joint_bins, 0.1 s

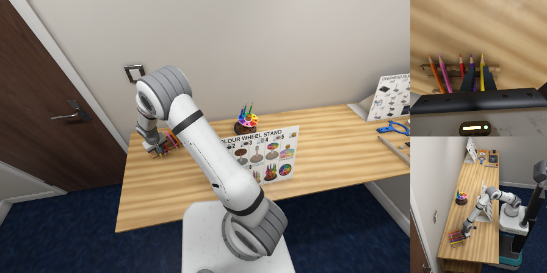R joints -43 46 101 -10 29 17, 483 367 66, 10 -2 -99, -56 83 -7, 17. Torso joints 559. Base. Camera -1 145 784, 62 -4 -78, -7 -100 0

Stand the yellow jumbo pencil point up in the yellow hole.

128 128 128 129 126 129 39 128 128 128 128
